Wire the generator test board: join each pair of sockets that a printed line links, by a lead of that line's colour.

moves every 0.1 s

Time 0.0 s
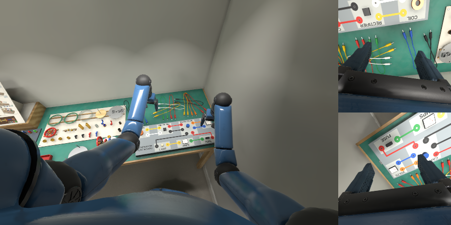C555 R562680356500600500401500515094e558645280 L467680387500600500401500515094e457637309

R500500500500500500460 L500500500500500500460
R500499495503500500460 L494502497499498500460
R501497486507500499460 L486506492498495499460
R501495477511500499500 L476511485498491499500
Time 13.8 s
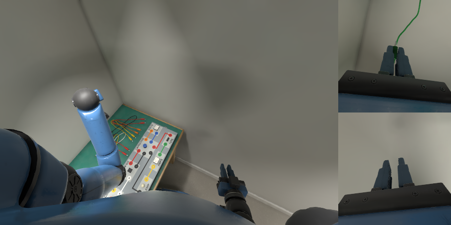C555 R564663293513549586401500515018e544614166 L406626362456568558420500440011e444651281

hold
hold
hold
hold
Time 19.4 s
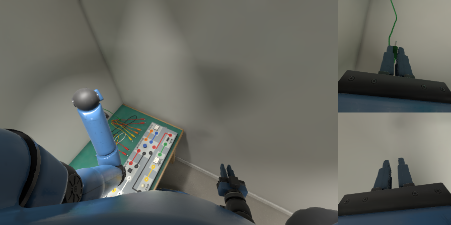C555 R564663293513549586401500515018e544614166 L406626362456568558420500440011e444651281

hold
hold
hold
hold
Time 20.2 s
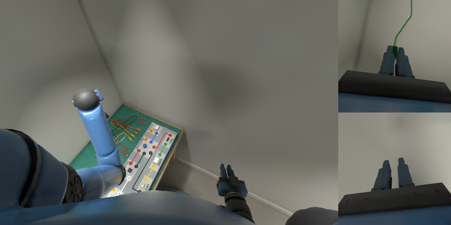C555 R564663293513549586401500515018e544614166 L406626362456568558420500440011e444651281

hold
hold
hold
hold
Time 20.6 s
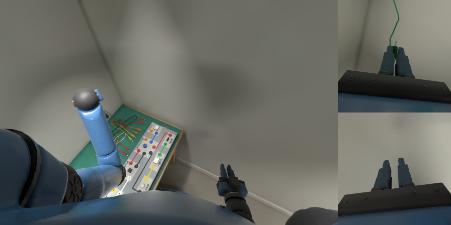C555 R564663293513549586401500515018e544614166 L406626362456568558420500440011e444651281

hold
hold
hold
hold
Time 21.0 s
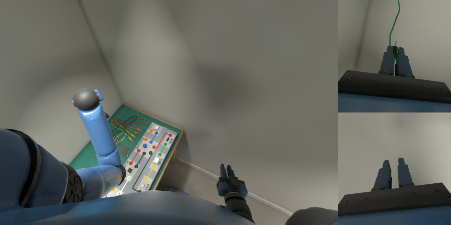C555 R564663293513549586401500515018e544614166 L406626362456568558420500440011e444651281

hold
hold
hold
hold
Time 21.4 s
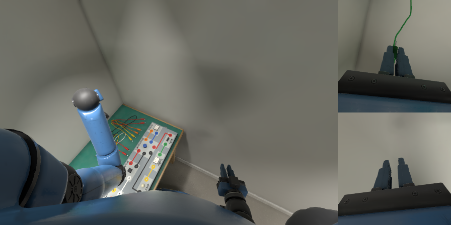C555 R564663293513549586401500515018e544614166 L406626362456568558420500440011e444651281

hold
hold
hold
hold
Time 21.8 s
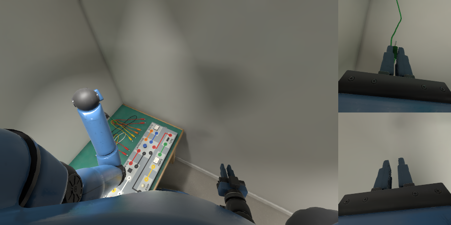C555 R564663293513549586401500515018e544614166 L406626362456568558420500440011e444651281

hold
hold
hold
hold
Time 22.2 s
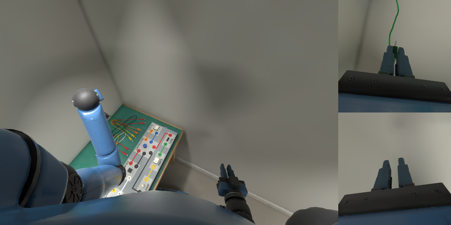C555 R564663293513549586401500515018e544614166 L406626362456568558420500440011e444651281

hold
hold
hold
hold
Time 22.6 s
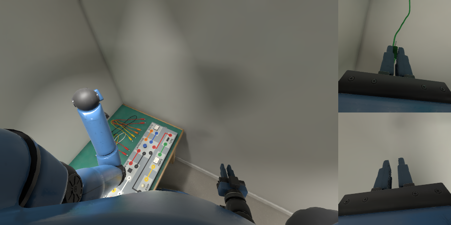C555 R564663293513549586401500515018e544614166 L406626362456568558420500440011e444651281

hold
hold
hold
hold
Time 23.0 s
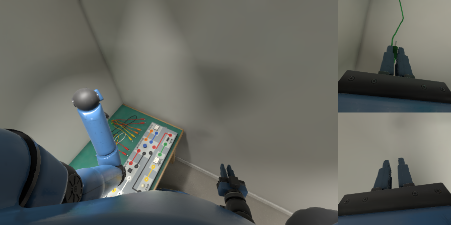C555 R564663293513549586401500515018e544614166 L406626362456568558420500440011e444651281

L500500499500500501500
L500499496500498504500
L500499492499496508500
L501498486498493511500
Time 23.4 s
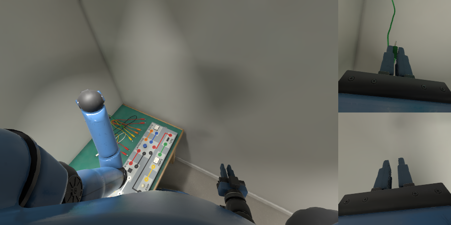C555 R564663293513549586401500515018e545614166 L406626359448565556423493436011e445651279

L501496480497491513500
L502495473497490514500
L503495468498489515500
L502495466498488515500
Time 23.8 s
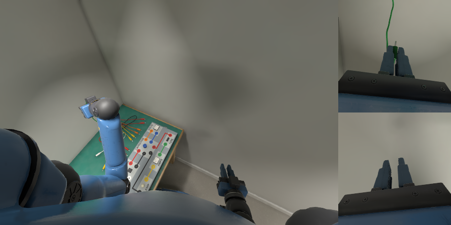C555 R564663293513549586401500515018e544614166 L407624347427553543438475426011e449653270

L501495466498488514500
L502495467499488514500
L502495466499488514500
L502495462499487514500
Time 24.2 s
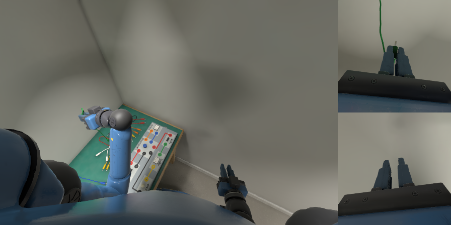C555 R564663293513549586401500515018e544614166 L408622331411536528459462417011e450654258

L503496458500486513500
L503498454501486513500
L502501451501487512500
L501509451502489509500
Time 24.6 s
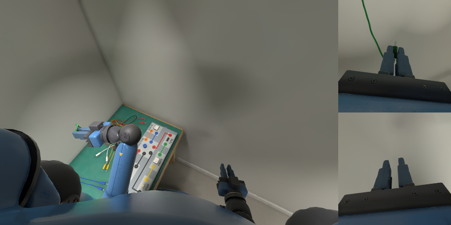C555 R564663293513549586401500515018e544615166 L410622311402518510483458411011e445653243

L500520453502492506500
L497534464502496502500
L496545477503500497500
L498552487503502494500
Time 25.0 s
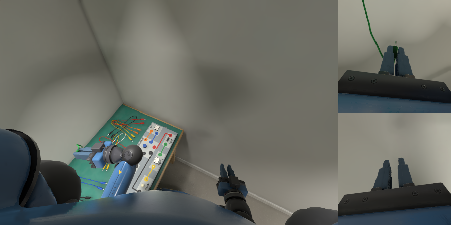C555 R564663294513549586401500515018e544615166 L409638298402516508486462409011e434647224

L502555494503503492500
L507554500503503491500
L513552505503503491500
L520547514504503491500
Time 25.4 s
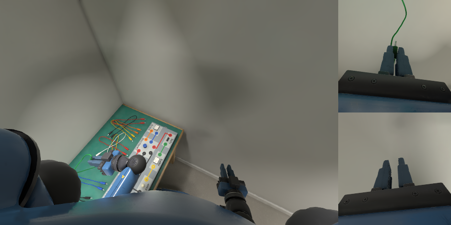C555 R564663293513549586401500515018e544614166 L413661298405527513478468408011e429644220

L526540523504503490500
L531532530504503489500
L535526534504504489500
L536522536504503490500
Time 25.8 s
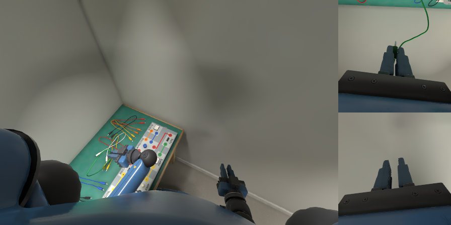C555 R564663293513549586401500515018e544614166 L427675312411540520469478407011e433649232

L536520536504502491500
L536519536504502491500
L536520535504501491500
L537520532504501491500
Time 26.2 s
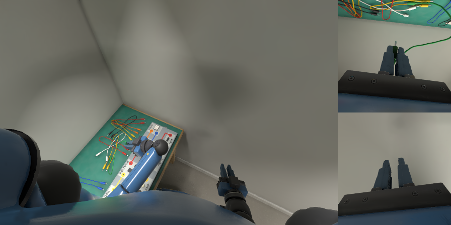C555 R564663293513549586401500515018e544614166 L443684328417550524466488407011e443653248

L539521528504501492500
L543522519503500492500
L546523509502500493500
L547523498502499493500
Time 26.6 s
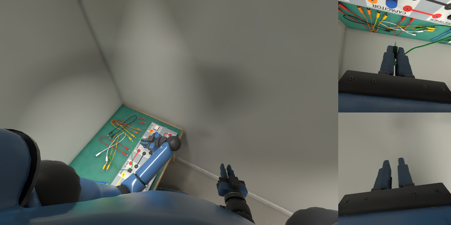C555 R564663293513549586401500515018e544614166 L463694334422557527465496406011e452654260

L546524489501498492500
L542527484500498493500
L537528483500497494500
L531526484499496494500
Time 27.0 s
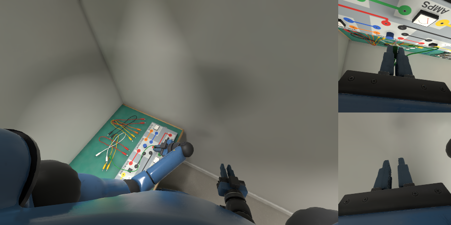C555 R564663293513549586401500515018e544614166 L481706328427564524469500405011e460653265

L525524486498496494500
L514521492
L505517497499499499500
L500510499
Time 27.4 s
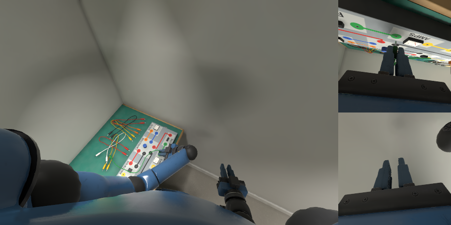C555 R564663293513549586401500515018e544614166 L486714325429567520472499404011e465652268

hold
hold
L500503501501500499500
L500505501
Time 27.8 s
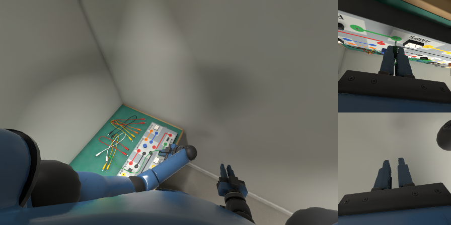C555 R564663293513549586401500515018e544614166 L486715325430568521472501404011e465652268

L500505500
L501505500
L501505501
L499505500500500499500
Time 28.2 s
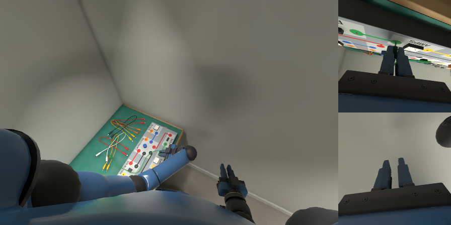C555 R564663293513549586401500515018e544615166 L486717325429568521472501404011e466652269

hold
L499503500499500499500
hold
hold
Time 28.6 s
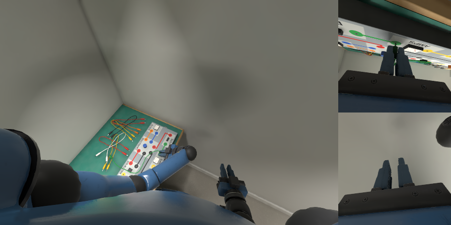C555 R564663293513549586401500515018e544614166 L486717325430568520472500404011e466652269

L499507501
L499511500500500499500
L499512500500500497500
L498513501499501496500
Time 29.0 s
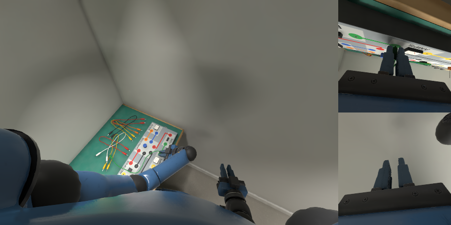C555 R564663294513548586401500515018e544615167 L486719326430568521473501404011e467652270

hold
L498509501499500500500
L498505501
L499500500
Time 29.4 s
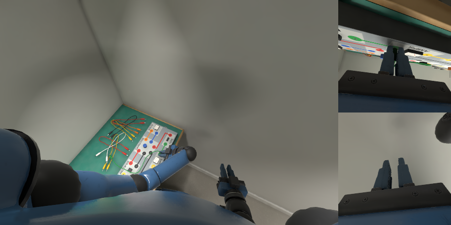C555 R564663294513549586401500515018e544614166 L486720326430568520473500404010e467651270

L499499500
hold
hold
L500499500501500501510
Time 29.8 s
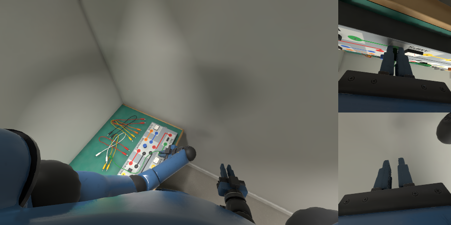C555 R564663293513549586401500515018e544614166 L486720325430569520473501404010e466652269

L500499501500500501507
L500497501
L500495500
hold
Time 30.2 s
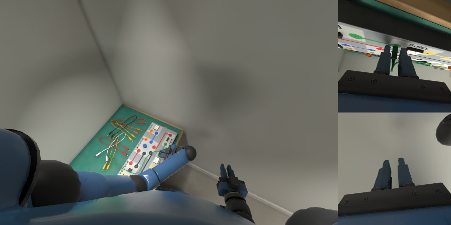C555 R564663293513549586401500515018e544614166 L486719325430569520473500404020e466652269

L499499500
L499500500500500501483
L500500500
hold
hold
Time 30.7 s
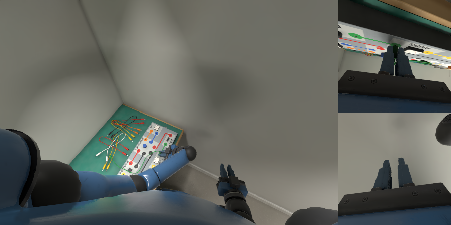C555 R564663293513549586401500515018e544614166 L486719325429568520473500404011e467652269

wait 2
L500503500500500499500
L500507500
L500510500499501497500
L499511500499501495500
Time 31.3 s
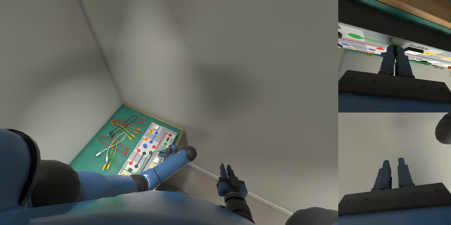C555 R564663294513549586401500515018e544615167 L486719326429568521472501404011e467652270

L500510500499500497500
L500510500499500499500
L500506500499500499500
L500503500
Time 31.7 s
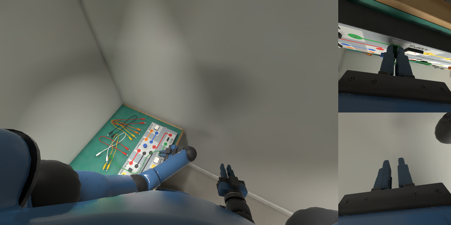C555 R564663294513548586401500515018e545615167 L486719326429567521473501404011e468652270

L500502500
hold
hold
L500500500500500500500
